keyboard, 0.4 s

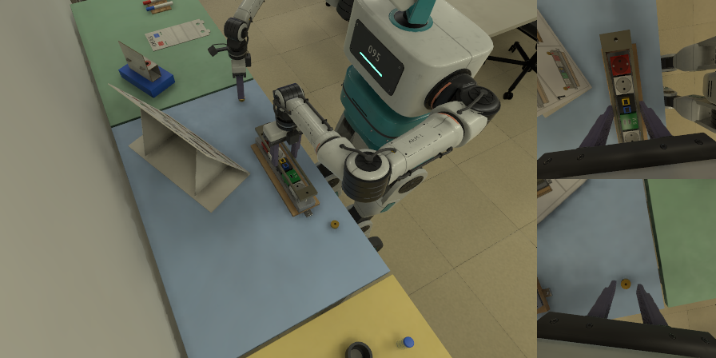R -102 897 965, 0 100 0, -10 0 99, 47. L 56 850 613, 0 100 0, 89 0 45, 58. Base. Camera 947, 1 85 53, 100 -1 0

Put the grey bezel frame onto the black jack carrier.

L> a1 f8 w1 x10
